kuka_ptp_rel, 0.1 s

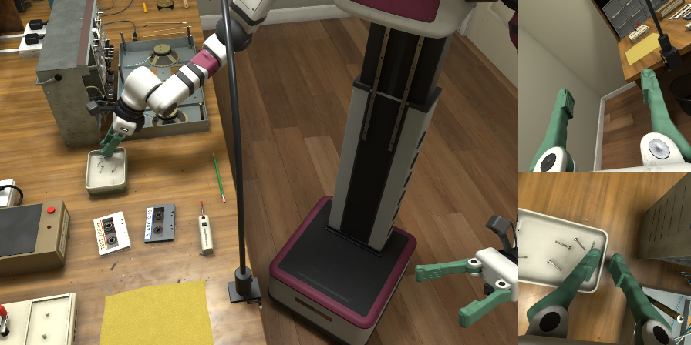R joints 7 27 64 2 -47 -131, 431 -528 789, 41 -40 -82, -71 -71 -1, 15. L joints -3 27 64 -45 55 -143, 456 296 930, 78 -62 -7, -59 -70 -40, 100. Torso joints 839. Camera 920 263 1581, -57 -39 -72, -56 83 0

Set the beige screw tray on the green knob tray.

R: PTP_REL {A1 -0.73, A2 0.35, A3 2.47, A4 0.31, A5 -1.73, A6 0.09}
